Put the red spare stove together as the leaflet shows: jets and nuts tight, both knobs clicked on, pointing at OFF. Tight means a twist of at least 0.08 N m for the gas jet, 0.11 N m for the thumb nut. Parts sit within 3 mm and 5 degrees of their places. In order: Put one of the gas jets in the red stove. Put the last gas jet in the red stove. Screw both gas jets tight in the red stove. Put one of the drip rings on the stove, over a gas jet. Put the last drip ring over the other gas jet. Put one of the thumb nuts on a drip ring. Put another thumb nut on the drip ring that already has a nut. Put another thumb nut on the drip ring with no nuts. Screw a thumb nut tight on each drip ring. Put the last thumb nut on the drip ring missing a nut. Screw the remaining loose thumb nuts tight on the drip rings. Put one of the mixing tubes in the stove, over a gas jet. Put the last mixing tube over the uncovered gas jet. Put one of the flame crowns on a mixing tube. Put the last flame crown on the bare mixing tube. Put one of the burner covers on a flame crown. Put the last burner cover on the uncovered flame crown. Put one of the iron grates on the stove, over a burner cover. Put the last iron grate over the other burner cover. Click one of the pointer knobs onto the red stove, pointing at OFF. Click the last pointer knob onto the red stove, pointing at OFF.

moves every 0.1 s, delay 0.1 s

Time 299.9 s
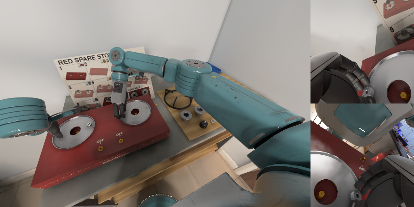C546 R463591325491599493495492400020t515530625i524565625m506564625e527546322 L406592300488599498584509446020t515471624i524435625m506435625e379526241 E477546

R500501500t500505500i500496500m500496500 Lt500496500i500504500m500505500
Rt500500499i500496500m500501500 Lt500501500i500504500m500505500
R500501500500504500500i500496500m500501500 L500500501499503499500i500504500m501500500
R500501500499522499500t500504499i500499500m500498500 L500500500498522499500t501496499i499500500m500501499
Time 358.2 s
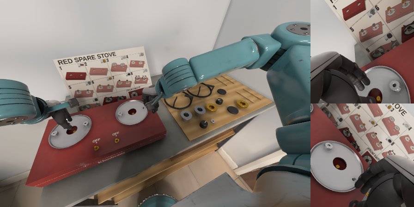C546 R497585325499600499438500579024t515528624i523566625m506567625e580525321 L418584306499600499570500428022t515472625i523435626m507435626e378528239 E477546

R542504501499462500500 L515501507500462500500e534483540
R539503502500464500500 L514501507501464500500e537476534
R538504502500465500500 L512501507501468500500e536475527
R538505502500465500500 L509500505500474500500e529480519
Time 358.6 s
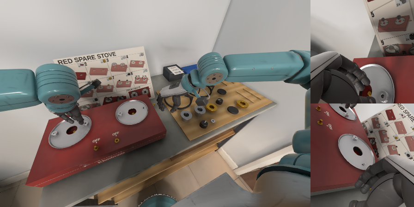C546 R514586325500600498407501536024t515528624i523566625m506567625e607533307 L424584309500600500597500475022t515472625i523435626m507435626e392522257 E477546

R538505501500465500500 L507500504500480500500e523485514
R541505501500462500500 L505500502500488500500e515490507
R545507501500459499500
R547509501501456499500
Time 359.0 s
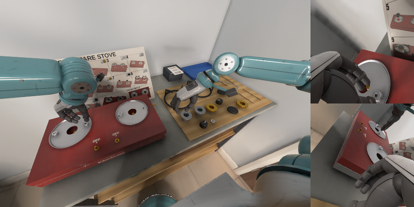C546 R531588326500600499401499484024t515528624i523566625m506567625e615537298 L427584311500600500600500499022t515472625i523435626m507435626e402516263 E477546

R547509501501455499500
R548510501500456499500
R548511501499456499500
R548513501500455499500
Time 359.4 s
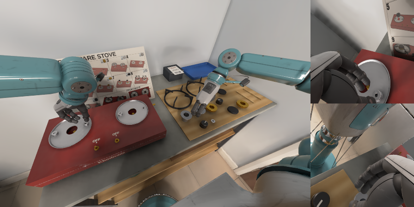C546 R551592326499600500429499429024t515528624i523566625m506567625e616539297 L427584311500600500600500499022t515472625i523435626m507435626e402515263 E477546

R547515501500456498500e495498507
R541515501500463498500
R531513501500471498500
R518509500500483498500
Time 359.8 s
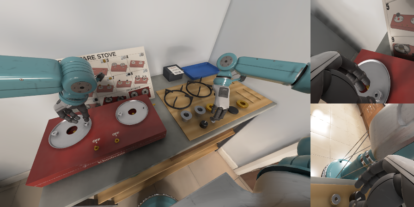C546 R569598326498600500478500402024t515528624i523566625m506567625e615539299 L427584311500600500600500499022t515472625i523435626m507435626e402515263 E477546

R508504501500493498500
hold
R500500500
hold
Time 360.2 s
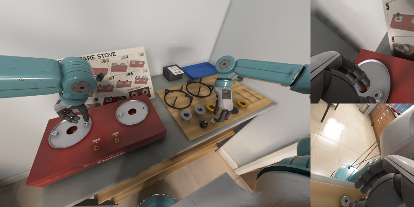C546 R572600326499600500488500401024t515528624i523566625m506567625e615540299 L427584311500600500600500499022t515472625i523435626m507435626e402515263 E477546

R500503500t500499500
R501510502
R501517502 L500500501
R500520501
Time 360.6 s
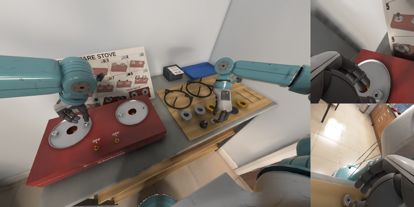C546 R572603327500600500488500401025t515527624i523566625m506567625e614540299 L427584311500600500600500499022t515472625i523435626m507435626e402515263 E477546

R500518501
R501512501
R501507500
hold
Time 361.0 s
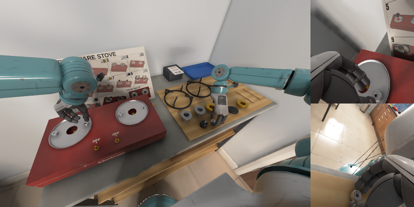C546 R572609327500600500488500401025t515527624i523566625m506567625e613542301 L427584311500600500600500499022t515472625i523435626m507435626e402516263 E477546

hold
hold
Rt500503500i500496500m500495500
Rt500504500i500495500
Ri500495500m500495500
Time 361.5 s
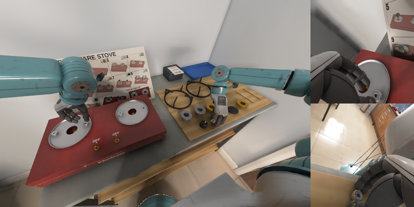C546 R572609327500600500488500401021t515528624i524565625m506564625e613542301 L427584311500600500600500499022t515472625i523435626m507435626e402516263 E477546

Rt500503501i500495500m500495500
Rt500503501i500495500m500495500
Rt500501500i500495500m500499500
Rt500503499i500499499m500499499
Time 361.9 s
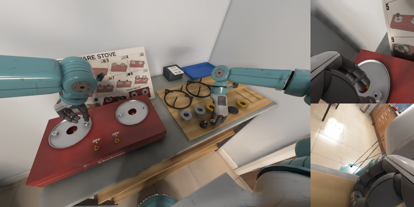C546 R572609327500600500488500401014t515531625i524559626m506560626e613542301 L427584311500600500600500499022t515472625i523435626m507435626e402515263 E477546

Rt501507498i500498499m500497498
Rt501509498i499498499m500495498
Ri499497499
R499498500i499496499
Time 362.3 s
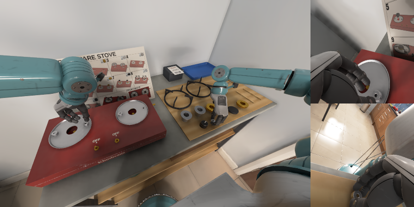C546 R572609327500600500488500401012t515532624i524559626m506559625e613542300 L427584311500600500600500499022t515472625i523435626m507435626e402516263 E477546

R500493500
R498486500
R495478501
R488473502
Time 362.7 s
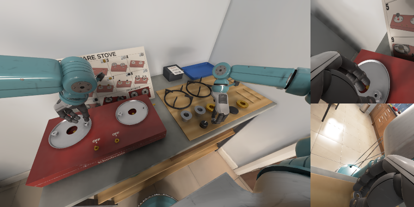C546 R571605327500600500488500401012t515532625i524559626m506559625e614541300 L427584311500600500600500499022t515472625i523435626m507435626e402516263 E477546

R477470502
R466471503e484487517
R457474504
R451479505t500508497
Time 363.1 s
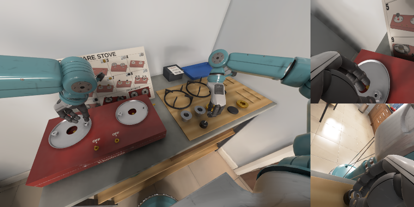C546 R561593328500600500488500401012t515532625i524559626m506559625e610538304 L427584311500600500600500499022t515472625i523435626m507435626e402515263 E477546

R448484505t500509497
R447487505t500510497i499495498m500495498
R446490504e462490523
R446492504m500494498e458491522
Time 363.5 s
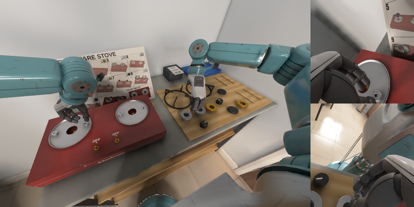C546 R539587330500600500488500401011t515533624i524559625m506559625e597534315 L427584311500600500600500499022t515472625i523435626m507435626e403515263 E477546

R446493505e457493519
R445495505e453494517
R445496505e452497514
R445497505e450499511
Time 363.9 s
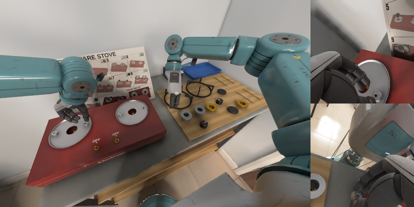C546 R516584332501600499488500401011t515532624i524558625m506559626e578530323 L427584311500600500600500499022t515472625i523435626m507435626e402516263 E477546

R445498505e447500508
R448499505e449501504
R456500504e455502501
R466500503e464502499
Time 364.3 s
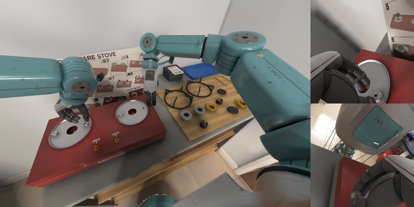C546 R494583334500600499488499401011t515532624i524558625m506559626e556530327 L427584311500600500600500499022t515472625i523435626m507435626e403515263 E477546

R477500502
R486500501
R494500501
hold
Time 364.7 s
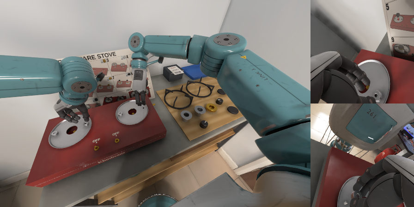C546 R485583335500600499488499401011t515532624i524558625m506559626e545531326 L427584311500600500600500499022t515472625i523435626m507435626e403515263 E477546

hold
R501505501 L500509501
R501510502 L501517503
R501513502 L501518503
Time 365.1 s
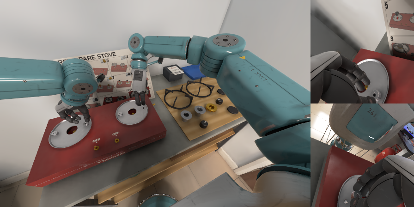C546 R485584335500600500488500401011t515532624i524558625m506559626e544531326 L427587311500600500600500499022t515472625i523435626m507435626e402516263 E477546

R500513501 L500513501
R500511499 L500507499
R500508499
R500506500
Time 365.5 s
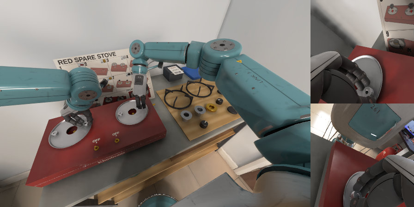C546 R485589335500600500488500401011t515532624i524558625m506559626e544534326 L427591311500600500600500499022t515472625i523435626m507435626e403519265 E477546

R500504500
R500502500
hold
hold
